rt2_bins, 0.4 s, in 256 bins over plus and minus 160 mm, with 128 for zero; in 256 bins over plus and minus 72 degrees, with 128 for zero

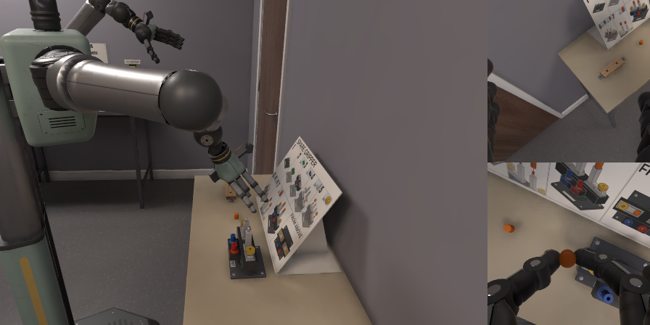R 486 -281 174, 47 -1 -88, 12 -99 7, 10, tips 0 -16 145, 23 82 144, 0 12 146, -23 79 145. L 449 308 527, 61 -56 -56, -79 -48 -38, 126, tips 0 76 145, 23 -74 147, 0 -74 147, -23 -74 147. Camera 76 -1025 657, 44 80 -41, 88 -47 3

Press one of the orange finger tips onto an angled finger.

0 106 73 124 128 128 128 255 128 128 128 128 128 128 128 128 128 128 128 128 127 127 128 128 128 128 0 128 128 128 128 128 128 128 128 128 128 128 128
